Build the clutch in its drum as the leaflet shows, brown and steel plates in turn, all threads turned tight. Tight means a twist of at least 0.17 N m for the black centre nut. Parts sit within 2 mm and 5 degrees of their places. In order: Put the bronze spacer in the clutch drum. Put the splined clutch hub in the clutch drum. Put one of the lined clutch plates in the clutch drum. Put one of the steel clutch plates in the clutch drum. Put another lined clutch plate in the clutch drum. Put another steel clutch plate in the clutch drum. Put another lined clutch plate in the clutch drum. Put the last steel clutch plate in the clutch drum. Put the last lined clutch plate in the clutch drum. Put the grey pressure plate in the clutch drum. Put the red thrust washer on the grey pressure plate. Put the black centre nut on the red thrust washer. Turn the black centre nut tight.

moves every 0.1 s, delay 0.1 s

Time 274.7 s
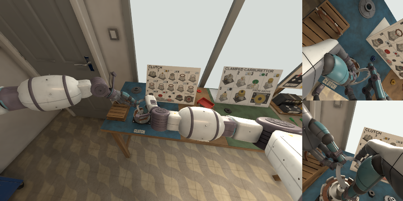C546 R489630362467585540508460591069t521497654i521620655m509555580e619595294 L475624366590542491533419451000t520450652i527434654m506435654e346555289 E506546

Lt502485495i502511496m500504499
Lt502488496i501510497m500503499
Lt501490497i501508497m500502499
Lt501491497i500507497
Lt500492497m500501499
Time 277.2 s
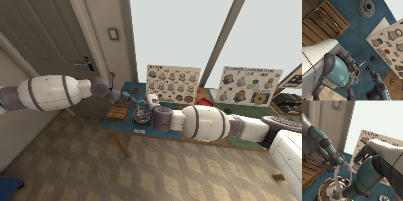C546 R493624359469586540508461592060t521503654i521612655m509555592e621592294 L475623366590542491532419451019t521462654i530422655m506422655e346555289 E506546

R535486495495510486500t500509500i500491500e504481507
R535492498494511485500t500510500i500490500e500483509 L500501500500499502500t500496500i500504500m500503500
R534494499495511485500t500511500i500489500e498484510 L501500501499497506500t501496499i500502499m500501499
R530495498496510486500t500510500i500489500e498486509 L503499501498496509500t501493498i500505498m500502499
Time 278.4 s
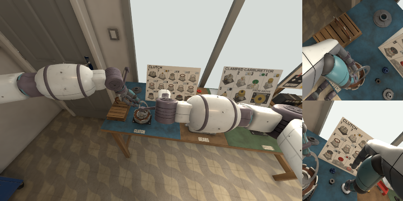C546 R517617356506594533519466592023t522527653i523586654m508555592e624580298 L477624367569572501568435467011t521458653i530426655m506426654e357550304 E506546

Rt500501500i500501500m501500500 L503499501498495510500e519491519
Rm500500501 L502500500499497507500
Rt500498501 L501499500499499504500
hold
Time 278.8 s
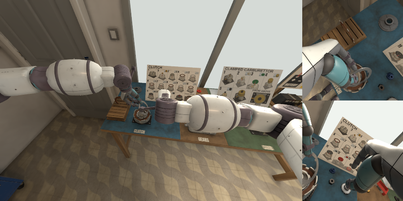C546 R517618356506594533519466592021t521529653i523587654m509555593e624580298 L478624367560580504578443473012t521458653i530426655m506426654e364548311 E506546

hold
hold
L502502501497499500500
L503503501494497500500
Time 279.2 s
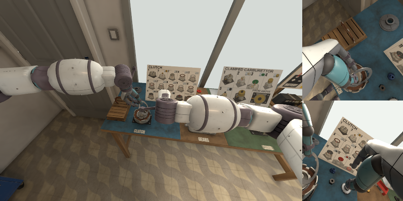C546 R517618356506594533519466592022t521528654i523587654m508555593e624580298 L478624367559581503578444473012t521458653i530426655m506426654e365547312 E506546

L504504502492496500500
L503504502492496501500
L502503502493496501500
L502502501
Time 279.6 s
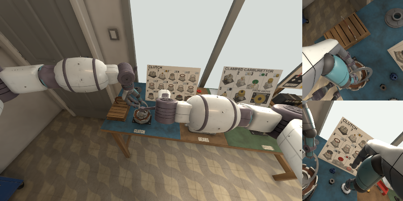C546 R517618356506594533519466592022t521528654i523587654m508555593e624580298 L479626367559581498580442484012t521458653i530426655m506426654e368548315 E506546

L501501501498499500500
hold
hold
hold
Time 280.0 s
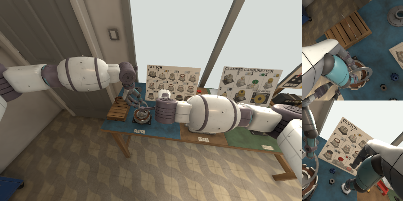C546 R517618356506594533519466592022t521528654i523587654m508555593e624580298 L479626368559581496580441487012t521458653i530426655m506426654e370549316 E506546

L499501500t500497500i500504500m500503500
L498501500t500495500i500505500m500504500
L497502500i500506500m500504500
Lt500496500i500506500m500504500
L499501500t500496500i500505499m500504500
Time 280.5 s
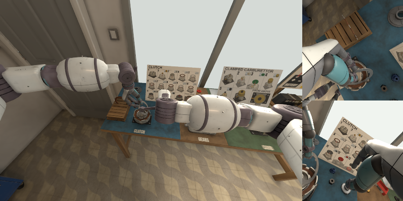C546 R517618356506594533519466592022t521528654i523587654m508555593e624580298 L479626368559581496580441487003t521454653i530431655m506430654e369549316 E506546

Lt500496500i500502499m500504500
Lt500499499i500502499m500499500
Lt501491497i499508498m500501499
Lt502483493i499513495m500504497
Lt503477491i499517493m500507497
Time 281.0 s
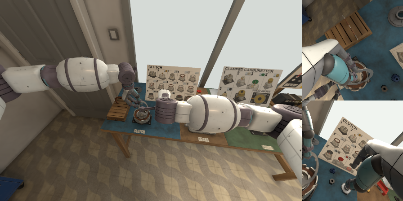C546 R517618356506594533519466592022t521528654i523587654m508555593e624580298 L478627368559581496580441487000t521452653i530434655m506432654e369549315 E506546

hold
hold
L499494500
L498490498499500499500
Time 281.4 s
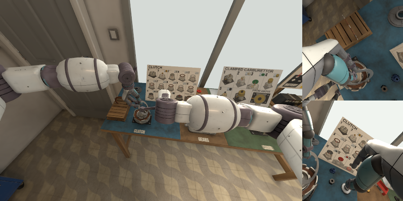C546 R517618356506594533519466592022t521528654i523587654m508555593e624580298 L478627368559581497580441487000t521451653i530435655m506433654e369549315 E506546

L493492495497500496500
L489500491495500493500
L486505490494500491500
L486507492495500489500
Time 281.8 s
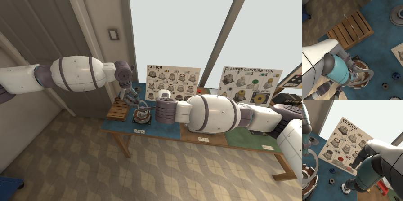C546 R517618356506594533519466592022t521528654i523587654m508555593e624580298 L476624366562578494577437489000t521451653i530435654m506433654e365549312 E506546

L487510495496500488500
L488512498497499487500e480507478
L489513499498499487500
L489512499498499487500
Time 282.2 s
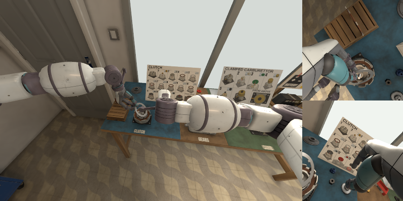C546 R517618356506594533519466592022t521528654i523587654m508555593e624580298 L472628363574566489566425494000t521451653i530435654m506433654e357552303 E506546

L490510499498499489500
L492508499499499491500
L496504499
L498502500500500498500
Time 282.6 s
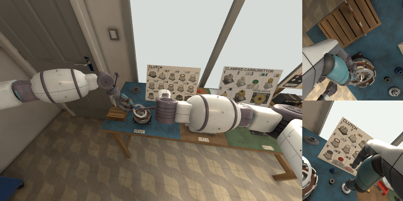C546 R517617356506594533519466592022t521528654i523587654m508555593e624580298 L468631363584554489554416496000t521451653i530435654m506433654e352555296 E506546

hold
hold
L500502500500500499500t502480492i499514494
L498505500500500497500t502482494i499513495m500505498
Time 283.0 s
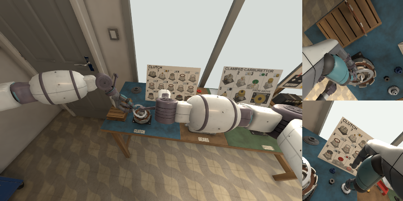C546 R517617356506594533519466592022t521528654i523587654m508555593e624580298 L468632363584552489552415496000t521451653i530435654m506433654e351556295 E506546

L497508500499500496500t502484494i499512495m500504498
L497509500499500495500t502485495i500511496
L497510500499500492500
L496511500499499489500t502486495i500510496
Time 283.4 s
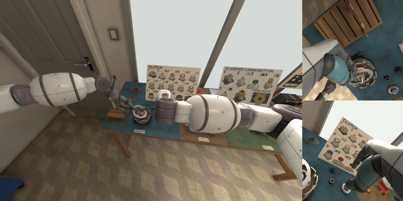C546 R517617356506594533519466592022t521528654i523587654m508555593e624580298 L467634363587548488548412497000t521451653i529435655m506433654e350557294 E506546

L495510501499499489500m501504498
L495508501499500492500t501490496i499507497m500503498
L498504500499500495500t500496499i500502499m500501499
Lt500501500i501500500m499500500
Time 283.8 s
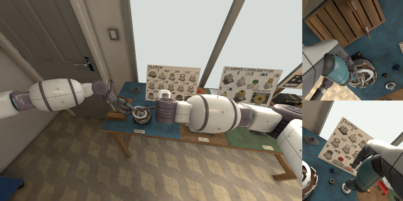C546 R517617356506594533519466592022t521528654i523587654m508555593e624580298 L466638363593536488536407498000t521452653i530435655m506433654e348561290 E506546

L500501500i500499500m500499500
Li500499500m500499500
Lt500501500i500499500m500498500
Lt500503500i500497500m500497500
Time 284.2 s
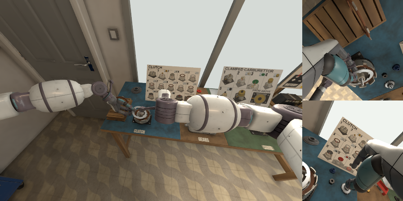C546 R517617356506594533519466592022t521528654i523587654m508555593e624580298 L465638363593534488534406499001t521453653i530433655m505432654e348562289 E506546

Lt500506500i500492499m500495500
Lt501504500i500493499
Li500496500m500497500
L500500500500500501500
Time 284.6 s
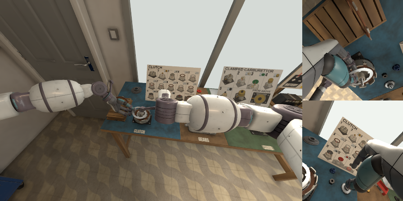C546 R517617356506594533519466592022t521528654i523587654m508555593e624580298 L465638363593534488534406499011t521458653i530426654m505427654e348562289 E506546

L499501500501500503500
L499502500501500505500
L499504500501500506500
L499504500501500506500
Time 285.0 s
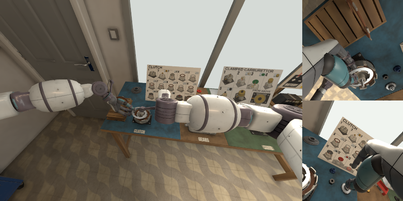C546 R517617356506594533519466592022t521528654i523587654m508555593e624580298 L465639363592537488537407498012t521458653i530425655m505425654e348561290 E506546

L499504500501500505500
L500504500500500504500e503496506
L500505500500500504500
L499505500501500504500
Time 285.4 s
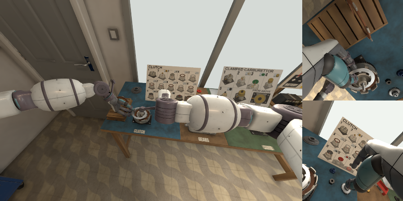C546 R517617356506594533519466592022t521528654i523587654m508555593e624580298 L465641363589544489544410497012t521458653i530426655m505425654e349560292 E506546

L497503500501500504500
L495502500500500504500
L493499501500500503500m500500501
L491497503500500503500
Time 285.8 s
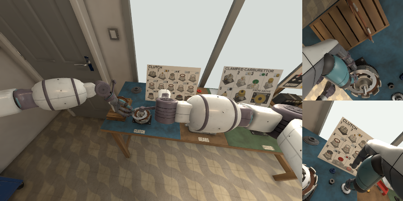C546 R517617356506594533519466592022t521528654i523587654m508555593e624580298 L463642363587549489549413497012t521458653i530426655m505425654e350559293 E506546

L493493503500500503500
L496491502501500503500
L499493501
hold
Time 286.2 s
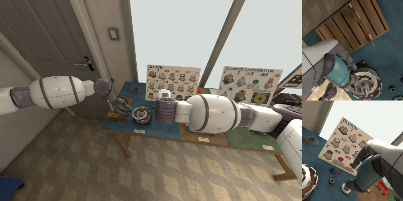C546 R517617356506594533519466592022t521528654i523587654m508555593e624580298 L461640364585552489552415496012t522458653i530426655m505425655e349557292 E506546

hold
hold
L501500500
L503500500
L505500499
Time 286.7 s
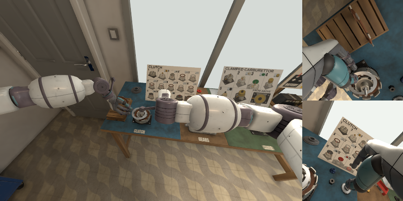C546 R517617356506594533519466592022t521528654i523587654m508555593e624580298 L461639364584553489553415496012t522458653i530426655m505425655e349557292 E506546

L506500499
L505500499
L505500500
L504500500
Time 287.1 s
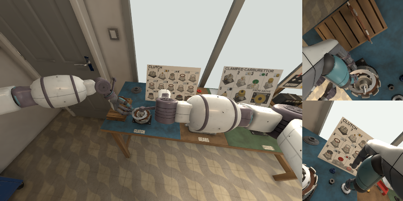C546 R517617356506594533519466592022t521528654i523587654m508555593e624580298 L463639363584553490553415496012t522458653i530426655m505425655e350558293 E506546

L505500499
L505500499
L505500499
hold
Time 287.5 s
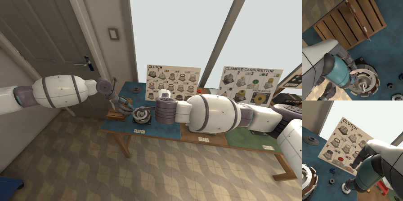C546 R517617356506594533519466592022t521528654i523587654m508555593e624580298 L465639363584553489553415496012t522458653i530426655m505425655e351558294 E506546

hold
L500500500
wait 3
L498499500
L497498500504500500500
L497498501509500499500
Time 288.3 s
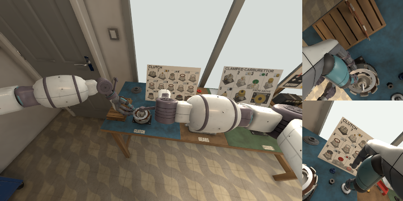C546 R517617356506594533519466592022t521528654i523587654m508555593e624580298 L465639363584553489553415496012t522458653i530426655m505425655e351558295 E506546

L499498500514500498500
L499498500517500498500e488497483
L500497500517500498500
L500497501516500497500
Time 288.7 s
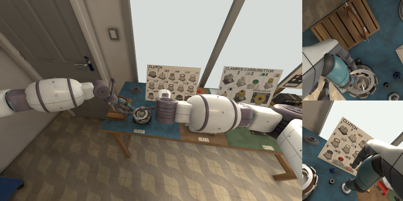C546 R517617356506594533519466592022t521528654i523587654m508555593e624580298 L464639364585552498551416481012t522458653i530426655m505425655e347558289 E506546

L500498500513499497500
L501499500509499498500
L502499500
L504500499502500500500
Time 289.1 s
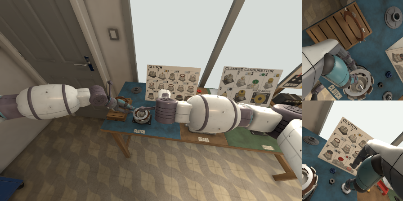C546 R517617356506594533519466592022t521528654i523587654m508555593e624580298 L465637365587549508549420466012t522458653i530426655m505425655e344558284 E506546

L504500499
L504501499
L504501500
L505501500
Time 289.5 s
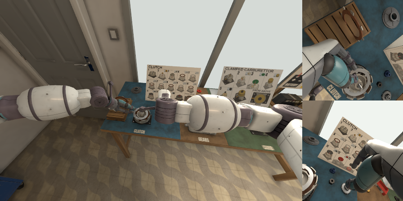C546 R517617356506594533519466592022t521528654i523587654m508555593e624580298 L466637364587549509549421464012t522458653i530426655m505425655e344559285 E506546

L504500500
hold
hold
hold
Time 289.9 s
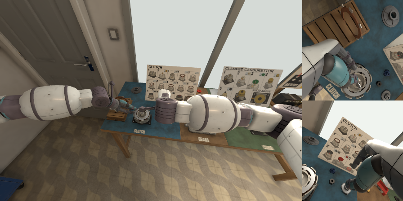C546 R517617356506594533519466592022t521528654i523587654m508555593e624580298 L468638364587549509549421464012t522458653i530426655m505425655e345559286 E506546

R490502501497496500500 L492496501
R480505503494492499500 L485489502
R470507504492488499500e488495512 L481475503
R466509504490486500500e486494513 L481465503501501500500
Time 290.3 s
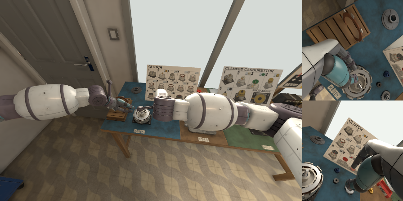C546 R512619356505596528512471595022t521528654i523587654m508555593e622580300 L464635365586549509549421464012t522458653i530426655m505425655e343558283 E506546

R463509504489484500500e485494513 L480465507505505501500
R464509505489484500500e483496513 L480476510510509503500
R463508505489484501500e482496514 L480486513513512504500
R464510505489485501500e481498513 L480494513514513504500
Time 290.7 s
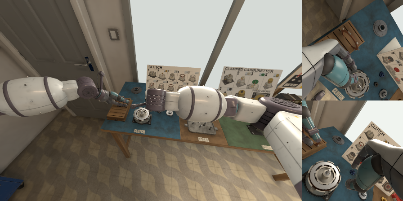C546 R497623358502599514490486598022t521528654i523587654m508555593e615578306 L455622368586551507548426453012t522458653i530426655m505425655e339552277 E506546

R468512505491487501500e482500511 L481497514514513503500
R473514504493489501500 L482497514515512503500
R484522502495493501500 L482498512514512503500
R494525501 L482497512515512504500
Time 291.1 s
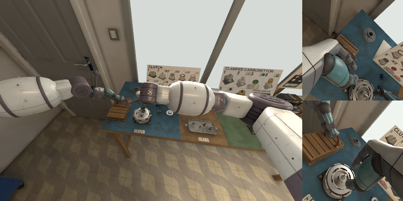C546 R484629359500600502473498596022t522528654i523587654m508555593e607578311 L448621373583555501540440431012t522458653i530426655m505425655e337551272 E506546

R500525500 L482496513515512504500
R501520499e501509496 L483496513515512504500
R501511500 L482496513514512503500
R500504500 L482497513514512503500
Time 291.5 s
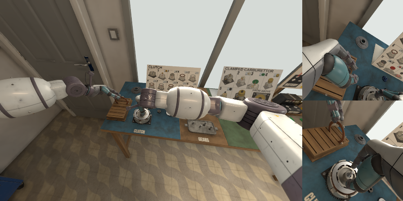C546 R483638359500600501472499596022t522528654i523587654m508555593e606583310 L440620378580560498529459414012t522458653i530426655m505425655e335550268 E506546

L481497513515512503500
L482497512515512504500
L482497512514512504500
L483497512514512503500
